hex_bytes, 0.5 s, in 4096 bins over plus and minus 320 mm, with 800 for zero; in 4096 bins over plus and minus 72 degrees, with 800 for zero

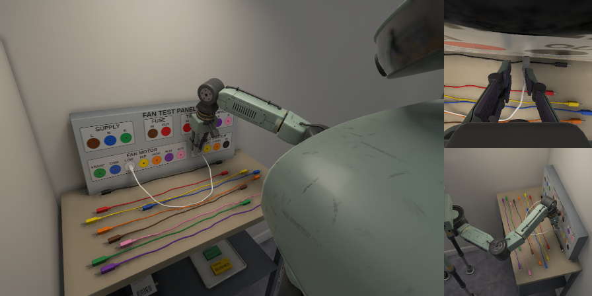R -66 411 794, -18 95 24, 80 0 59, 22. Base. Camera 529, 3 46 89, 100 -7 0

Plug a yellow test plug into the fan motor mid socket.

7914EF7C78DF7FE528D05800800800
